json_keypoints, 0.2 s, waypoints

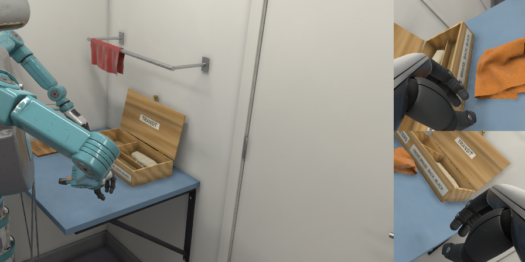R 371 -110 903, 25 23 -94, 71 62 34, 21, tips 15 28 124, 21 65 125, 4 65 125. L 393 339 929, 0 0 -100, -74 67 0, 19, tips 15 -30 124, 21 -63 125, 4 -64 125. Base. Camera -52 -1382 1675, 49 80 -36, 87 -49 9
{"right": {"points": [341.0, -137.3, 1015.7, 356.6, -122.9, 895.8, 386.1, -97.4, 909.9], "thumb": [15.1, 28.4, 124.0], "index": [20.9, 64.7, 125.4], "middle": [4.1, 65.0, 124.8]}, "left": {"points": [393.3, 338.7, 1048.5, 378.7, 352.1, 928.6, 407.2, 326.3, 928.4], "thumb": [15.1, -30.0, 124.4], "index": [20.9, -63.3, 125.2], "middle": [3.9, -63.7, 125.2]}, "base": [0.0, 0.0, 0.000]}

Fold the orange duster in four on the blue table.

{"right": {"points": [341.1, -137.5, 1015.7, 356.7, -123.1, 895.7, 386.3, -97.5, 909.9], "thumb": [14.8, 28.0, 124.3], "index": [21.0, 64.6, 125.4]}, "left": {"points": [388.4, 321.3, 1044.5, 370.6, 338.4, 924.6, 405.5, 305.1, 924.4], "thumb": [15.1, -25.0, 124.4], "index": [21.0, -68.3, 125.2], "middle": [3.9, -68.7, 125.2]}, "base": [0.0, 0.0, -0.001]}
